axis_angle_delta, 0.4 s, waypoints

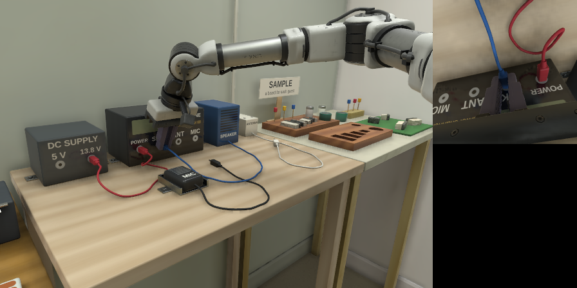R 855 -27 51, 43 -3 -90, 6 100 0, 12. Camera 237 387 277, 69 -66 -29, -69 -72 3

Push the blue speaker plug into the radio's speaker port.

position: -0.3 0.0 0.0; rotation: 0.16 0.97 0.20 0.2; gripper: 2.6
